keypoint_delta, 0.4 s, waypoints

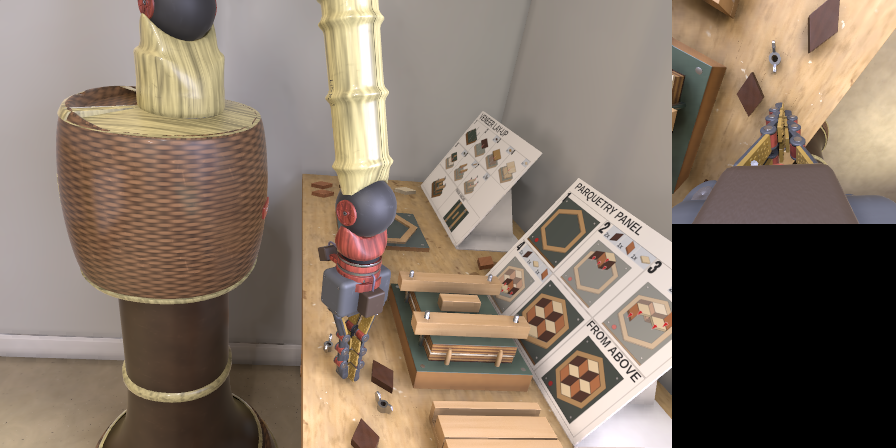R 69 535 599, 1 100 -1, -82 0 -58, 0. Base. Camera 556, 4 43 90, 100 -10 0

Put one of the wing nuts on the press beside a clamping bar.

R500490501527500517475500480 B500500500
